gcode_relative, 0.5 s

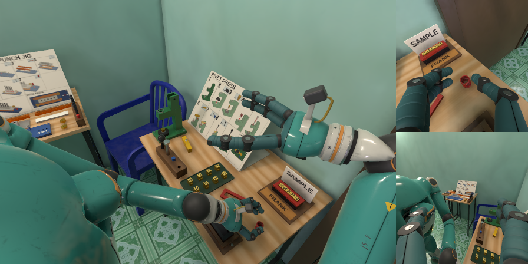R 400 -148 453, -22 97 -7, 97 23 3, 126, tips 0 -75 146, 12 74 147, -12 74 147. L 487 -230 62, 67 -49 -56, -71 -64 -29, 35, tips 0 27 146, 12 -25 147, -12 -25 147. Base. Camera 130 -312 670, 56 54 -63, 70 -72 0

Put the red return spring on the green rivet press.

T2 G91 G1 X6.1 Y-8.5 Z-23.0 A-0.5 B0.0 C0.0 S35.0
